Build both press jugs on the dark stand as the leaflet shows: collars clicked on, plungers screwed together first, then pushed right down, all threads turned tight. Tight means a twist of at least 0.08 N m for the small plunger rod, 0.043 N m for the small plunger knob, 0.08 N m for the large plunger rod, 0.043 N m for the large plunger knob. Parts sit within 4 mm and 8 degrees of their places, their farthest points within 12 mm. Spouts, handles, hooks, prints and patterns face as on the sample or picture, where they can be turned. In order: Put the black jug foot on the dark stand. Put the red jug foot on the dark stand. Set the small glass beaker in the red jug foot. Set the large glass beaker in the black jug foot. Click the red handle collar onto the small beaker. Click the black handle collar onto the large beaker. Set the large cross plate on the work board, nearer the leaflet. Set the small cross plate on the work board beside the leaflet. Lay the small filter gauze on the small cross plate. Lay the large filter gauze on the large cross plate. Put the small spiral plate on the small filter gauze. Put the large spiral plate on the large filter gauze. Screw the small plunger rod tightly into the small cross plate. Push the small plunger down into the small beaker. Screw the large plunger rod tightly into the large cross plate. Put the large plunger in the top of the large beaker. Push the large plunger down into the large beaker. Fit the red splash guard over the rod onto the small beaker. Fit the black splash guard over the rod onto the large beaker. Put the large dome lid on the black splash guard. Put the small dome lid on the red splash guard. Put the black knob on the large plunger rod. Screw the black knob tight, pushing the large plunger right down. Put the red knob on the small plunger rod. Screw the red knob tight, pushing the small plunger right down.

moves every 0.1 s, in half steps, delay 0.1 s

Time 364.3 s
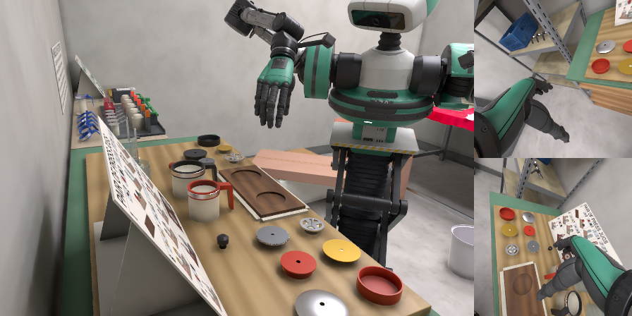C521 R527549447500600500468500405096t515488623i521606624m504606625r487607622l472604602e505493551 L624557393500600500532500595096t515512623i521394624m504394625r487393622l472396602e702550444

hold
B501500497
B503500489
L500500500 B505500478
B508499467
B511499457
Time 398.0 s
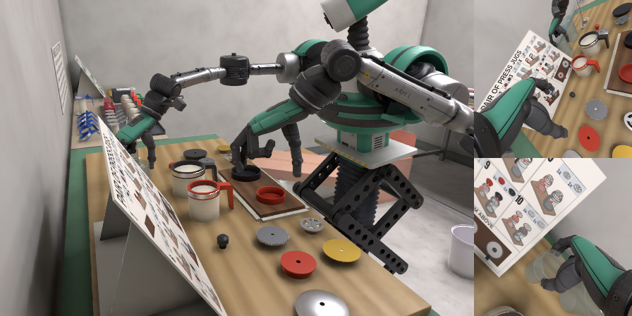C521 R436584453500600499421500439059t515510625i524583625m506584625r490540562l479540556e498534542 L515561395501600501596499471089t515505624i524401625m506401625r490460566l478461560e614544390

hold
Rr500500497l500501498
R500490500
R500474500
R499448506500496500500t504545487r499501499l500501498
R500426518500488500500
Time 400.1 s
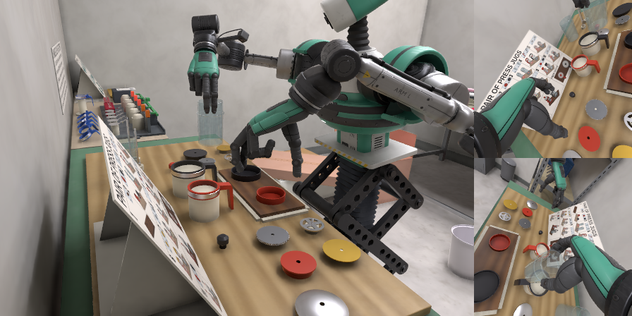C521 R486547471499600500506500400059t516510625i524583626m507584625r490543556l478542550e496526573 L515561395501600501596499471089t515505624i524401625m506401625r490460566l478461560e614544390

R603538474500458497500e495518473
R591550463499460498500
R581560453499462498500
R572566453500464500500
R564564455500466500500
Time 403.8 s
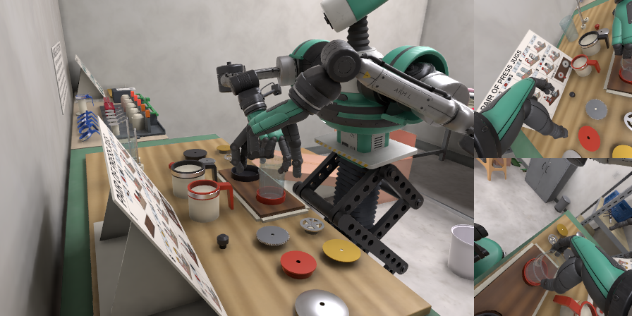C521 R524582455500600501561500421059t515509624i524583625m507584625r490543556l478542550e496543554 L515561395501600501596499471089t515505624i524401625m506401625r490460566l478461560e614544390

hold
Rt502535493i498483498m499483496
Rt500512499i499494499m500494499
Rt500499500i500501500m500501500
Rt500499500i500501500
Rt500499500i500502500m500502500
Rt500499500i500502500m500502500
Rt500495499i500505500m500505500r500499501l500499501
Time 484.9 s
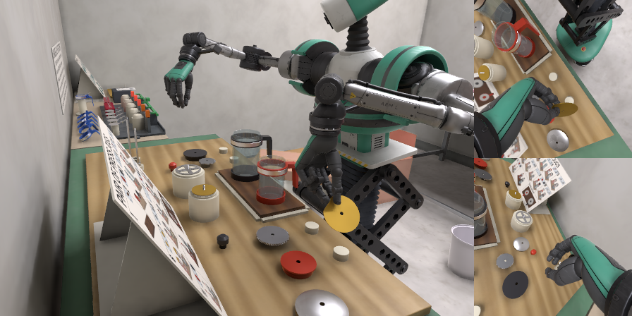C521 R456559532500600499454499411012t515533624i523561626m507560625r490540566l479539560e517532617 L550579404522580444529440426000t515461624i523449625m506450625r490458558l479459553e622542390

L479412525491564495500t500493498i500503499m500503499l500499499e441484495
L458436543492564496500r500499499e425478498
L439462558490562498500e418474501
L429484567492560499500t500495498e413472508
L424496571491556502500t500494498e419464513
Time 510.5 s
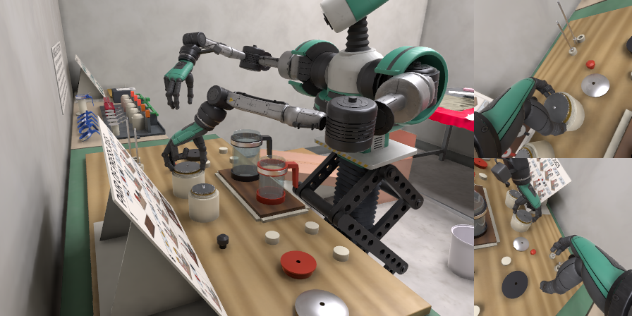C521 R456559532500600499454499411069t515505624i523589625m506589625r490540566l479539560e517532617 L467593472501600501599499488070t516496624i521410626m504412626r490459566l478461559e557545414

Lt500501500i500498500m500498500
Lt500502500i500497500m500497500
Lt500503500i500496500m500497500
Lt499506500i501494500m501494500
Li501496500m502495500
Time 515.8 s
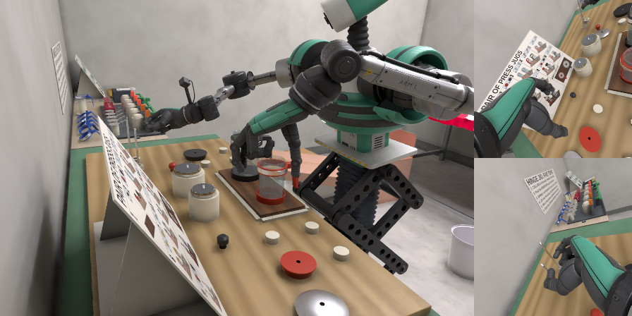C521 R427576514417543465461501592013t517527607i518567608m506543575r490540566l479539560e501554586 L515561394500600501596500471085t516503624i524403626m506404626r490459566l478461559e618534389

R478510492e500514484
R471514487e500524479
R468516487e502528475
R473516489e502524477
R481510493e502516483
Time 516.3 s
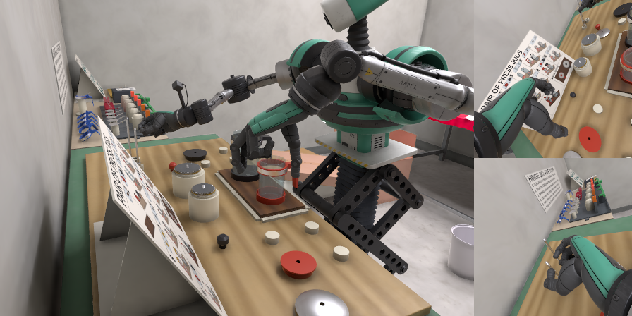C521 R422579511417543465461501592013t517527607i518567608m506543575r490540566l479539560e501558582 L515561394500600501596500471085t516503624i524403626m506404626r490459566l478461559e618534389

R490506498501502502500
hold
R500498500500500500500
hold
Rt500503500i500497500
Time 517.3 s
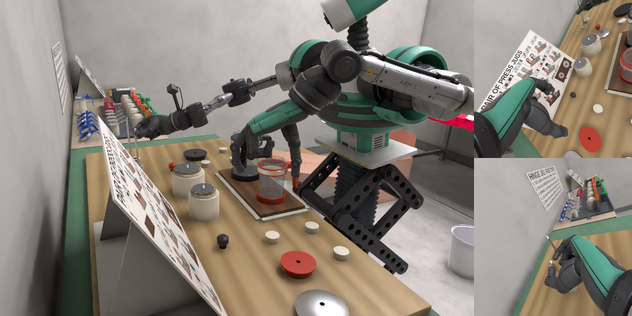C521 R419580510417543465462500592006t517532607i518562608m506543575r490540566l479539560e501560580 L515561394500600501596500471085t516503624i524403626m506404626r490459566l478461559e618534389

Rt500502500i501494500
Rt500503500i500495500
Rt500503500i500495500
Rt500503499i500496499
Rt500499499i500499499
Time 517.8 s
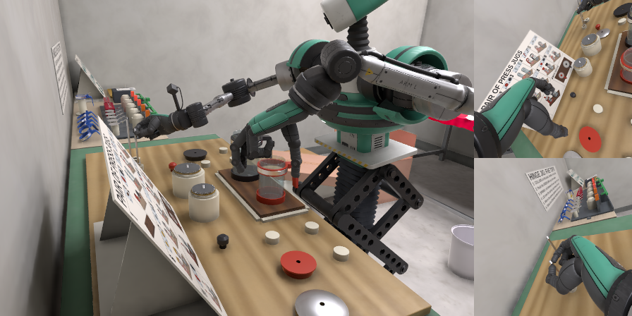C521 R419580510417543465462500592000t517535607i519554609m506543575r490540566l479539560e501560580 L515561394500600501596500471085t516503624i524403626m506404626r490459566l478461559e618534389

Rt501501498i501497498m500500499l500501499
Rt501504497i501495496m500500497r500500497l501500497
Rt501507497i501493496
Ri501494497m500500497r500500497l501501497
Rm500500497r500500497l501500497
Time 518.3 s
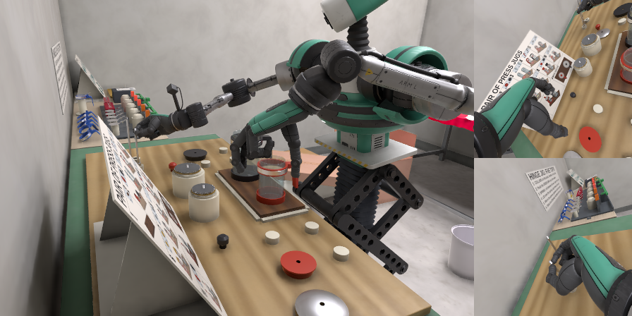C521 R419580510417543465462500592000t518535606i519552608m506543572r490540564l479539558e501560580 L515561394500600501596500471085t516503624i524403626m506404626r490459566l478461559e618534389

Rt500505498i501495497m500500497r500500497l501500498
Rt500503499i500497498m500500497r500500497l500500498
Rm500500497l500501498
Rm500500497r499501498 L500500503t499497500i500501499m501502499
R500496500m500501498l500501499 L494506508503494497500t499491500i500506499m501507499
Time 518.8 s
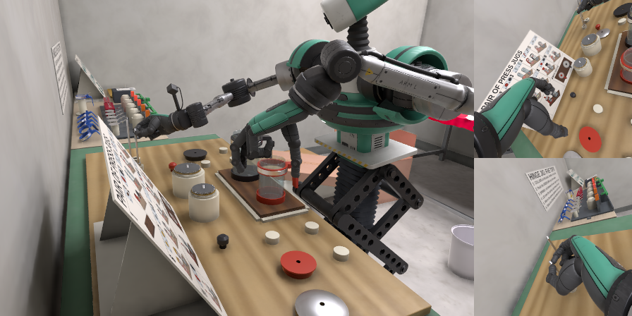C521 R419580510417543465462500592000t517535606i519552608m507544568r491540560l479540554e501560580 L515561394500600501596500471085t516503624i524403626m506404626r490459566l478461559e618534389

R500492500e503508500 L484514516506488498500t500488500i500510500m500512500
R502482499e504510499 L472524526512480498500t500488500i500512500m500512500
R503476500500498500500e503506500 L463532536517470499500t500489500i500513500m500512500
R505464496500496500500 L450540547523462499500t500489500i500512500m500512500
R511458491500492500500i501497498r500501500 L443550553526456499500t500490500i500510500m500505500
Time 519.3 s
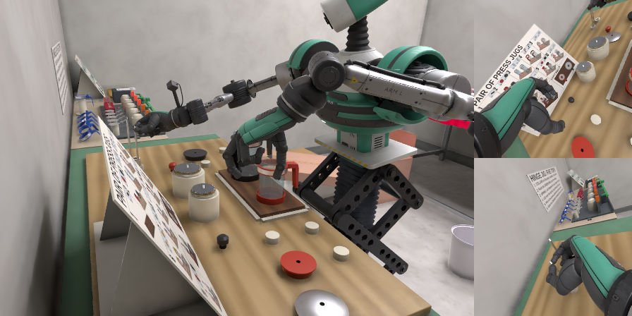C521 R419577510417543465461500592000t517535606i519552608m507544566r490541558l479541553e502561580 L509566400501600509599500485056t515489624i524417625m506418625r490459566l478461559e614535389

R517446480500486500500t501504498i501496497r500502499 L441552557527452501500t500498500i500505500m500505500e464512501
R522440474500480500500t501505498i501495497m500500499l500501499 L444552557527452504500t500498500i500503500m500503500e470512502
R530436464500474500500m500500498r500501498 L451544551524458506500t500498500i500502500m500502500
R538438455500468500500t501506497i501494496r500501498l500501499 L458538543519466505500t501485497i499508499m500507498r500500498l501499498
R546442446500462500500t501507497m500501498l500500499e498478517 L469528531514474504500t500498500i500501500m500501500r500500501l501500500
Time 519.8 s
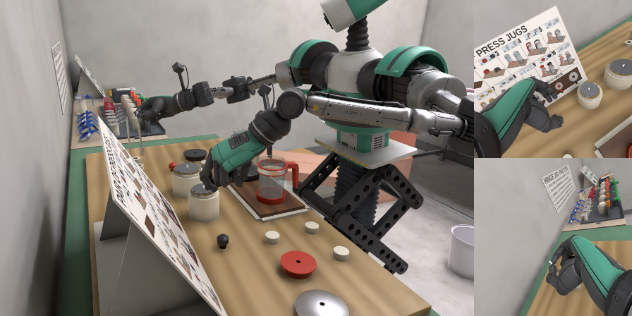C521 R424563504423543453448500585000t517536606i519552608m507544565r490542557l478541552e501558583 L494579415492595531597500526038t515481625i524427625m506427625r490459566l478461559e605539390

R551452439500458500500e498480517 L480518519508482504500
R557460434498456501500i501493496e499486511 L492508509504492502500i501496500m500497501
R559470430500454500500e499492508 L498504504503498500500
R559476427500454500500e498492501 Li500499500
R561484426500454500500e497496497
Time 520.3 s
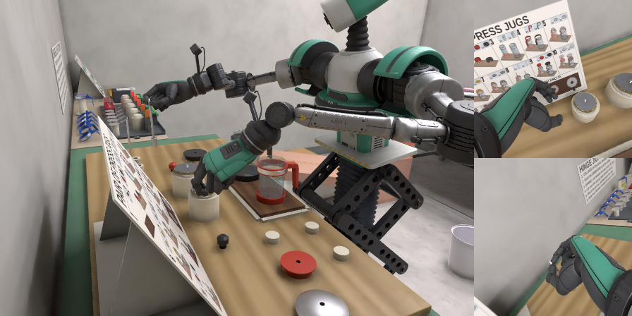C521 R439551486446543428420500560000t517536606i519552608m507545563r490543556l478542551e501553585 L489584420486592537592499539035t515478624i524428625m506428625r490459566l479461559e602542390

R562492425499454498500e498500491
R564498423499456498500e497502487
R562502422500456500500e495502481
R562508422500456500500e494502477
R561512423500456500500e495504475
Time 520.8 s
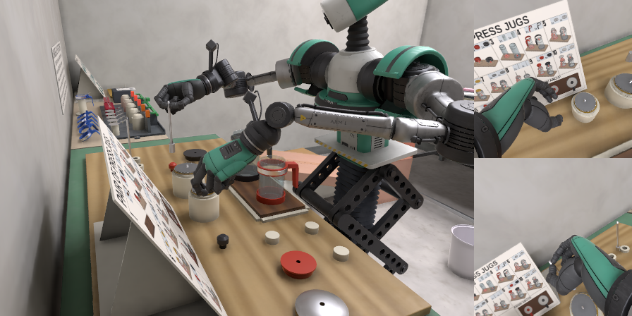C521 R457549465479544412403500523000t517536606i519552608m507545563r490543556l478542551e500553582 L489584420486592537592499539036t515479625i524428625m506428625r490459566l479461559e602542390

R558514426500458500500e496502470
R553516432500462500500e496502470
R547516437500464500500e496500470
R539516447500470500500e495500473
R532516457499476498500e496500477
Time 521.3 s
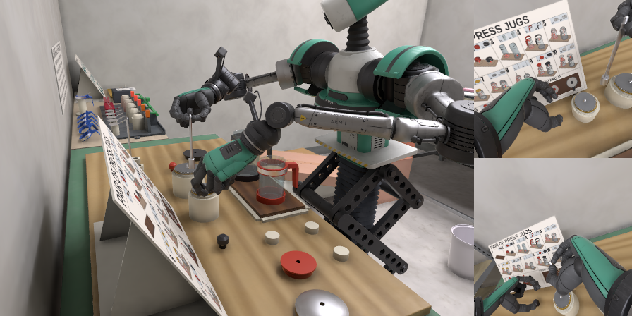C521 R473553446513544411401500486000t517536606i519552608m507545563r490543556l478542551e498554574 L489584420486592537592499539036t515479625i524428625m506428625r490459566l479461559e602541390

R526514468500482500500e497500481
R518508477498488501500e498498486
R513504487500492500500e498498491
R505502493500496500500e499498496
Re500498497
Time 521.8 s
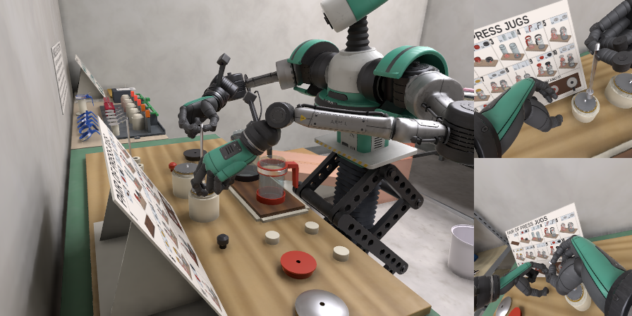C521 R480556437526543414404500471000t517536606i519552608m507545563r490543556l478542551e498553569 L489584420486592537592499539036t515479625i524428625m506428625r490459566l479461559e602542390

hold
hold
hold
R500500500499500498500 L493500516
L486502533
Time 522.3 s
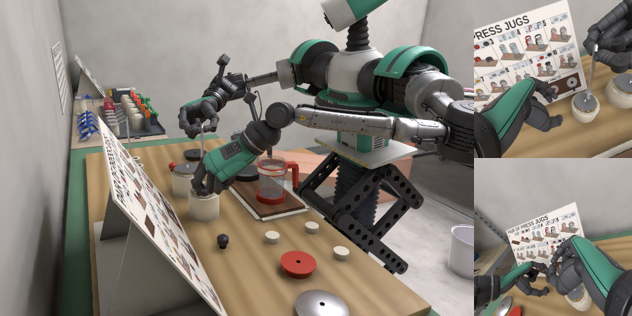C521 R480557437527543414405500470000t517536606i519552608m507545563r490543556l478542551e498553569 L489584420486592537592499539036t515479625i524428625m506428625r490459566l479461559e602541390

R501502502497500500500 L478504552
R501502502496500498500 L474504563
R501504502 L476504559
R500502500496500498500 L482504547
R502502499496500498500 L487502534
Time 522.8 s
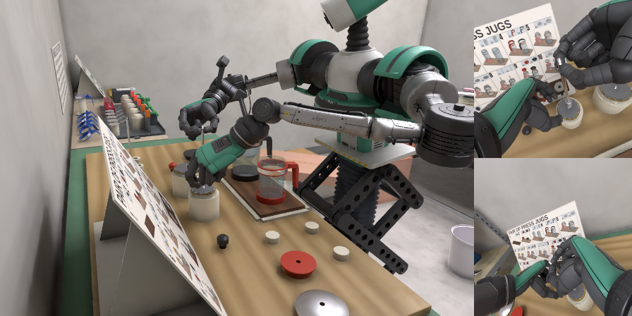C521 R480557437527541413405500470000t517536606i519552608m507545563r490543556l478542551e498555569 L483585433486592537592499538036t515479625i524428625m506428625r490459566l479461559e593543392

R502502499 L491502526
R502500499499500498500 L494500515
Le497494500
hold
hold
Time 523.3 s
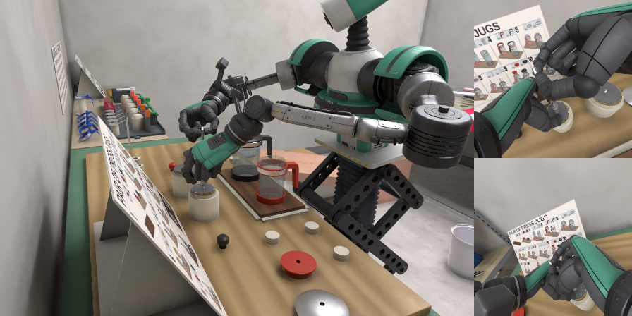C521 R480558437528539412405501470000t517536606i519552608m507545563r490543556l478542551e498556569 L481586439486592537592499538036t515479625i524428625m506428625r490459566l479461559e589544394

hold
hold
Lt500494500i500505500m500505500
Lt500488500i500511500m500511500
Lt500488500i500512500m500512500
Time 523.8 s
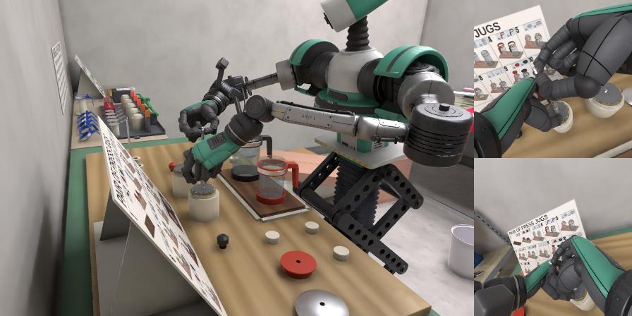C521 R480558437528539412405501470000t517536606i519552608m507545563r490543556l478542551e498556569 L481585439486592537592499538034t515478625i524428625m506429625r490459566l479461559e589544393

Lt500496499i500502499m500502499
Lt502483495i499508498m500508497r500500498l500499499
Lt500497500i500504500m500504500r500501500l500500501
Lt501488496i499507499m500507498r500500499l500500499
Lt503474488i498513495m499513494r500500497l500500498
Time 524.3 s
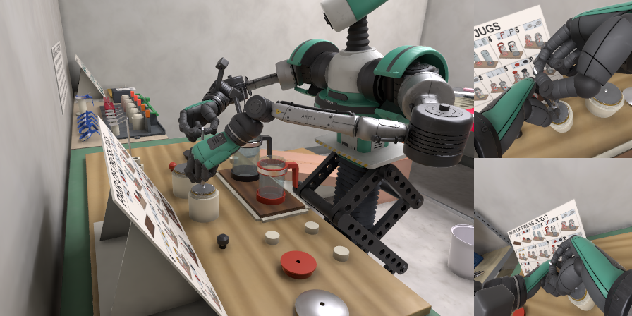C521 R480558437528539412405501470000t517536606i519552608m507545563r490543556l478542551e498556569 L481585439486592537592499538010t516464624i524440625m507439625r490460565l479461559e589544393

R501498502 Lt504466482i497516493m499515492
Lt504470485i498513494m499514493r500500497l501500497
Lt504471486i498514495m499515493r500500497l501499498
Lt503473487i498513495l501499498
Lt503475489i497511496m499514494r500500497l500500498
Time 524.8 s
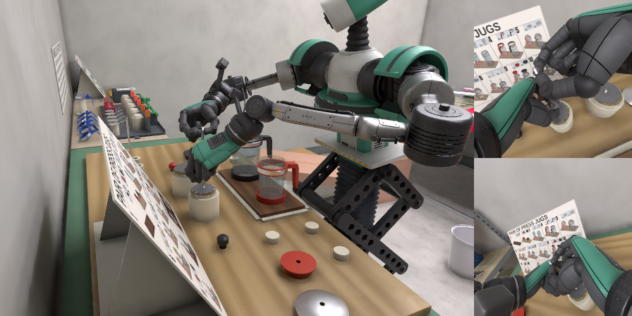C521 R480558437528539412405501470000t517536606i519552608m507545563r490543556l478542551e498556569 L481585439485592537592499538007t515463623i524442625m507440625r490460562l479461556e589544393

R503500500 L502502499t503480492i497509497m499511495l500500498
R504502502 L503504500t502482493i498508497m499510496r500500497l500500498
R504504502 L504506502500500500500t502484494i499508497l500499498
R501506502 L503508500t502485494i499507497m499509496r499499498
R500508500 L500510500t502486495l500499499
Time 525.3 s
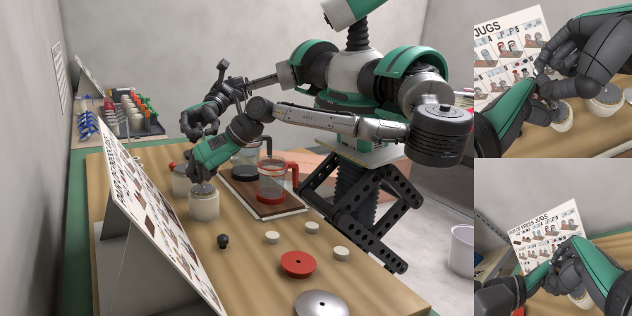C521 R480559437528539412405501470000t517536606i519552608m507545563r490543556l478542551e499557570 L482586439485592537592499539008t515464624i524441625m506440625r491460558l479460553e589544393

R500508500 L500508500t502485495l500499499
L501506502t502480492i498509497m500510496r500499499
Lt503477491i498510497m500511495
R501500502 Lr500498499
Li498510496m499512495
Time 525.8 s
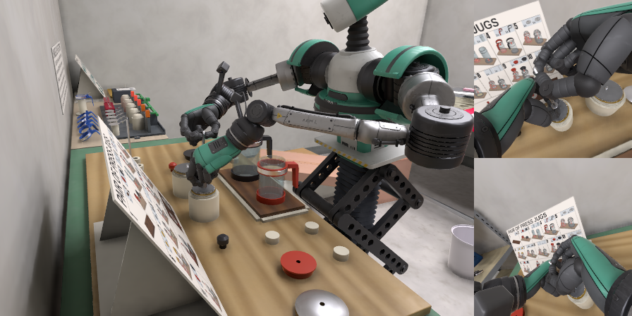C521 R480560437528539412405501470000t517536606i519552608m507545563r490543556l478542551e499558570 L482588439485592537592499539008t516464624i524441625m506441625r490458556l478458551e589545393

Lt502479491m499511495
Rt501503499i501496498 Lt502481493i498509497m499510496
Rt500499500i500499500 Lt502482493i498508497
R502500499i500501500
Rt500498500i500502500 Lt502483494i498508497m500509496
Rt500498500i500503500 Lt502484494
Rt500497500i499503500
Rt500492500i498512499m500499504r500499502l500499501
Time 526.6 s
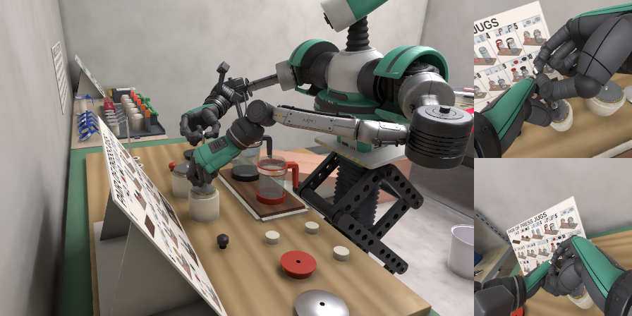C521 R481560437528539412405501470001t517534606i519555609m507545563r490543556l478542551e499558570 L482588439485592537592499538008t516464624i524441625m506441625r490457556l478458551e589545393

Rt500493501i498513498m500498507r500498506l501498505 Lt502483494
Rt500497500i499508499m500498507r500499505l500499504 L500500500
Rm500499507r500499503
Ri500499501r500500502l500500502
Rr500500502l500500503
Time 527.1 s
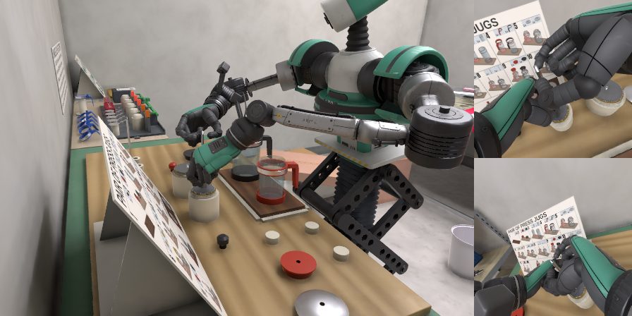C521 R481560437528539412405501470012t517528606i517567607m507543571r490541561l478540555e499558570 L482588439485592537592499538008t516464624i524441625m506441625r490457556l478458551e589545393

Ri500499500m500501501r500500502l501500502
Rr500500502l501500502
Rm500500501r500500502
hold
Rr500499501l500499501
Rr500499501
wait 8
R494492515
R490486535501500502500
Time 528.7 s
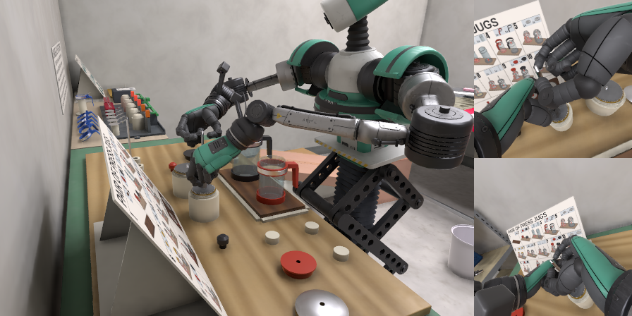C521 R481560437528539412405501470011t517528606i517566608m507543574r490540566l478539560e499558570 L482588439485592537592499538008t516464624i524441625m506441625r490457556l478458551e589545393

R482484559508494504500
R476488577518486509500
R470492592527478514500
R471494600534474516500
R469494604538472518500
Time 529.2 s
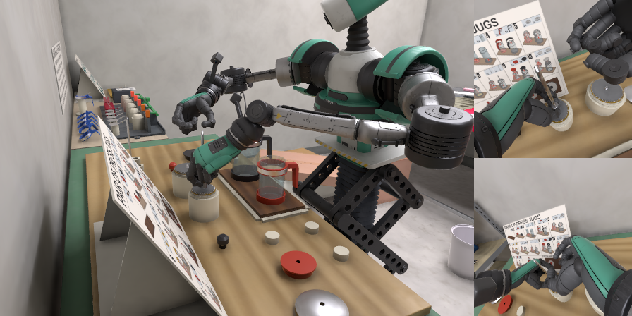C521 R476558454532551420407499462011t517528606i517566608m507543574r490540566l478539560e499547584 L482588439485592537592499538008t516464624i524441625m506441625r490457556l478458551e589545393

R471496605538470518500
R472498604536470522500
R474498603535470523500e516474538
R475498604535470526500
R475498604533470527500
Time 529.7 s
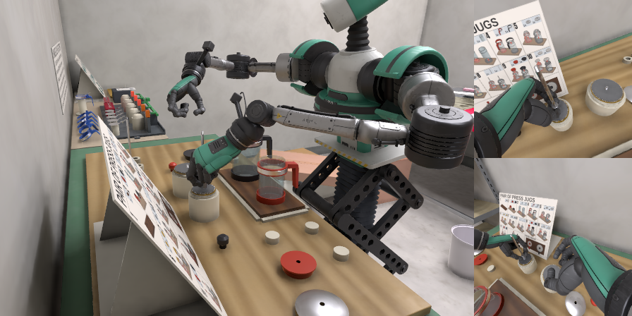C521 R469558482537579450420499440011t517528606i517566608m507543574r490540566l478539560e503537598 L482588439485592537592499538008t516464624i524441625m506441625r490457556l478458551e589545393

R475498604532470528500
R475500604528472531500
R475500604527472532500
R477502603525472534500
R479500596523474530500e533490540
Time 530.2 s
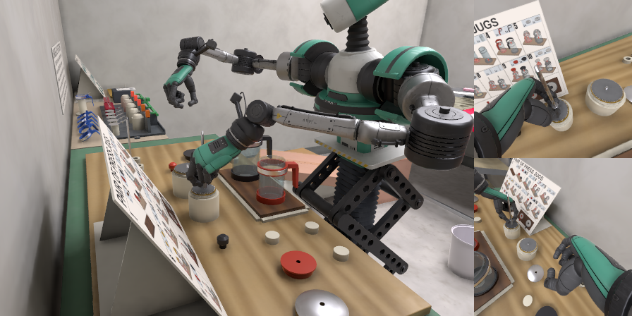C521 R462559511521596482438499421011t517528606i517566608m507543574r490540566l478539560e510534608 L482588439485592537592499538008t516464624i524441625m506440625r490457556l478458551e589545393

R482500585519478526500e532490536
R487500563514484520500
R492502540509490514500
R495502519505494506500
R498500507
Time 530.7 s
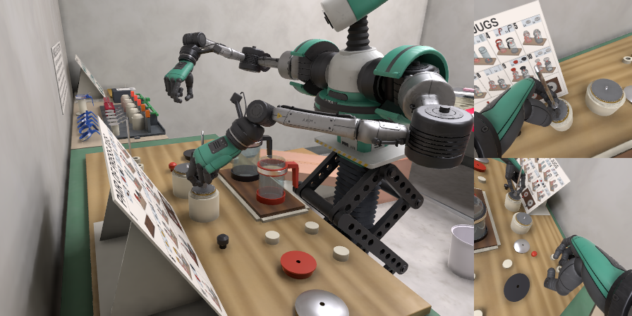C521 R457559532501600498453499412011t517528606i517566608m507543574r490540566l478539560e517533617 L482588439485592537592499538008t516464624i524441625m506441625r490457556l478458551e589544393

hold
hold
L498500501492500496500
L497502503484504493500
L496504501486524496500
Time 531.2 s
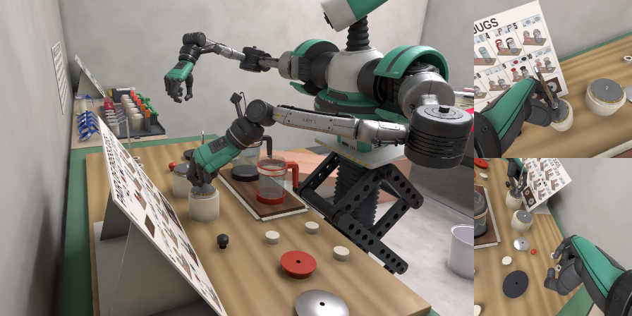C521 R456559533500600499454500411011t517528606i517566608m507543574r490540566l478539560e517533617 L482588439486593535592499538008t516464624i524441625m507441625r490457556l478458551e588544394

L496506501494548499500
L496506498499568498500
L494506499502580499500
L496506501500586500500t501483494m499510495
L496506501500592500500
